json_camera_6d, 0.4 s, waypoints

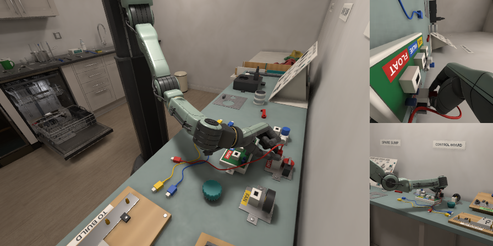R 296 107 547, 76 65 2, 54 -65 54, 0, tips 8 47 144, 20 76 151, 8 54 76, -14 51 67. Base. Camera 459, -6 -83 -56
{"arm": {"position": [0.296, 0.107, 0.547], "rotation": [-0.363, 0.396, 0.844, 0.537, -0.651, 0.536], "gripper": 0.000, "thumb": [0.008, 0.047, 0.144], "index": [0.020, 0.076, 0.151], "middle": [0.008, 0.054, 0.076], "ring": [-0.014, 0.051, 0.067]}, "base": [0.000, 0.000, 0.000]}

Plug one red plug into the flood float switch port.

{"arm": {"position": [0.300, 0.114, 0.550], "rotation": [-0.380, 0.387, 0.840, 0.544, -0.641, 0.541], "gripper": 0.000, "thumb": [0.021, 0.066, 0.138], "index": [0.026, 0.041, 0.137], "middle": [0.008, 0.054, 0.075], "ring": [-0.014, 0.052, 0.066]}, "base": [0.000, 0.000, 0.000]}
